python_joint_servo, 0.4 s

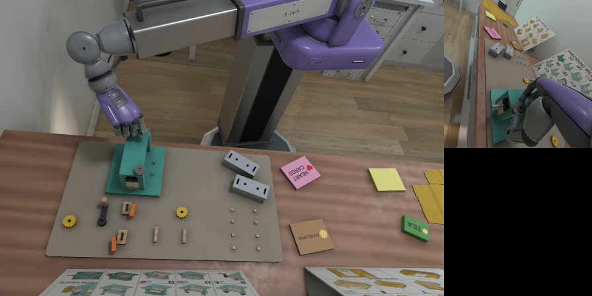R joints 78 83 231 33 -99 -115, 274 -615 112, 0 -1 -100, 80 60 -1, 13, tips 17 25 104, 17 70 105, 7 36 87, -8 31 78, -18 32 70. Torso joints 697. Base. Camera 785 -606 766, -53 28 -81, 23 96 18
arm.servo_j([1.363, 1.455, 0.231, 0.577, -1.721, -1.999])
arm.gripper.move(0.013)
arm.move_thumb(0.017, 0.025, 0.104)
arm.move_index(0.017, 0.070, 0.105)
arm.move_middle(0.007, 0.036, 0.087)
arm.move_ring(-0.008, 0.031, 0.078)
arm.move_little(-0.018, 0.032, 0.070)
torso.move(0.697)
base.move(0.000, 0.000, 0.000)

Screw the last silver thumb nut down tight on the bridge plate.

arm.servo_j([1.304, 1.461, 0.274, 0.412, -1.969, -2.419])
arm.move_middle(0.006, 0.036, 0.087)
